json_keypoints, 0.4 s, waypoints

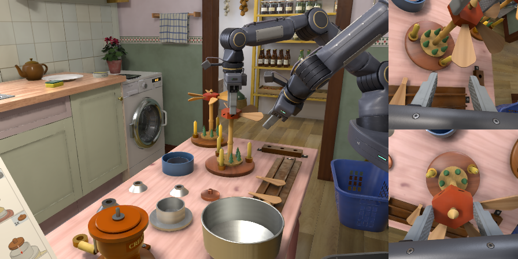R 631 -92 216, 0 -1 -100, -7 -100 1, 59. L 526 1 200, 27 -63 -72, -50 -74 46, 48. Base. Camera 831 951 482, -7 -95 -31, -100 7 -1
{"right": {"points": [630.7, -90.9, 335.8, 633.4, -52.4, 215.4, 627.7, -131.5, 216.1]}, "left": {"points": [493.7, 76.8, 286.9, 509.5, -24.3, 215.6, 543.3, 25.6, 184.6]}, "base": [0.0, 0.0, 0.000]}

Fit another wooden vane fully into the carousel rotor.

{"right": {"points": [631.9, -92.0, 335.6, 619.3, -59.9, 215.5, 643.7, -125.1, 215.7]}, "left": {"points": [471.7, 96.6, 215.8, 500.8, 13.8, 127.2, 536.1, 69.7, 112.5]}, "base": [0.0, 0.1, 0.000]}
